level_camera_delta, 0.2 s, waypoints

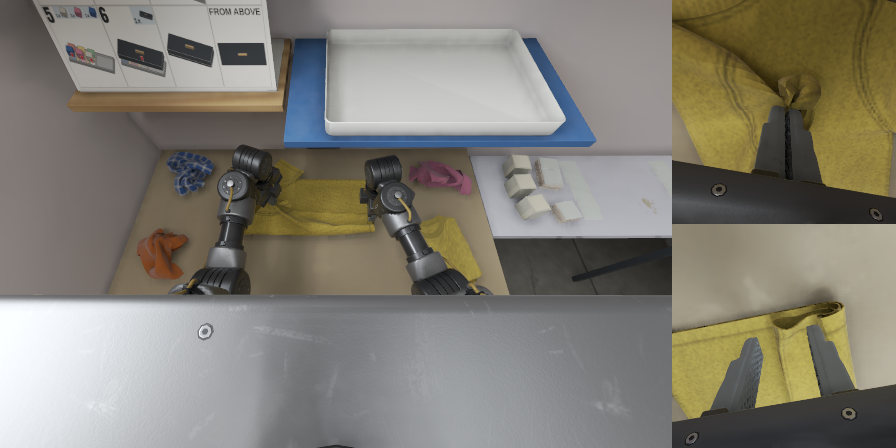R 112 707 390, 0 100 3, 0 3 -100, 38. L -203 702 426, 0 100 9, 42 -8 90, 2. Base. Head 0 64. Camera 1519, 0 90 44, 100 0 0

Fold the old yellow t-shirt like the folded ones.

R497514499496500500500 L500500500500500500501 B500500500 E500500
